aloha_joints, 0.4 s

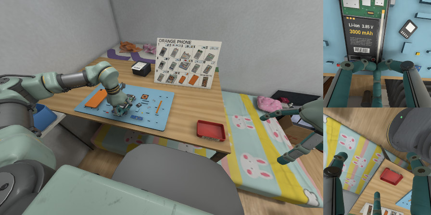R joints 113 67 -86 130 -113 130 109, 334 -307 197, 0 0 -100, 0 100 0, 142, tips 0 -82 147, 71 41 147, -71 41 147. L joints 84 65 -87 118 -126 106 -36, 415 329 30, 0 -2 -100, 58 -81 2, 2, tips 0 9 133, 8 -6 133, -6 -3 132. Torso joints 247. Base. Camera 100 20 500, 64 17 -75, 26 -97 0
[1.472, 1.141, -1.526, 2.052, -2.202, 1.856, -0.626, 0.01, 0.000, 0.009, 0.133, 0.008, -0.006, 0.133, -0.006, -0.003, 0.132, 1.966, 1.167, -1.494, 2.266, -1.978, 2.263, 1.910, 1.00, 0.000, -0.082, 0.147, 0.071, 0.041, 0.147, -0.071, 0.041, 0.147, 0.247, 0.000, 0.000, 0.000]

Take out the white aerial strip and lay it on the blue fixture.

[1.500, 1.086, -1.525, 1.743, -2.194, 1.881, -0.667, 0.00, 0.000, 0.007, 0.131, 0.005, -0.003, 0.130, -0.004, -0.002, 0.131, 1.966, 1.167, -1.494, 2.266, -1.979, 2.263, 1.910, 1.00, 0.000, -0.082, 0.147, 0.071, 0.041, 0.147, -0.071, 0.041, 0.147, 0.247, 0.000, 0.000, 0.000]
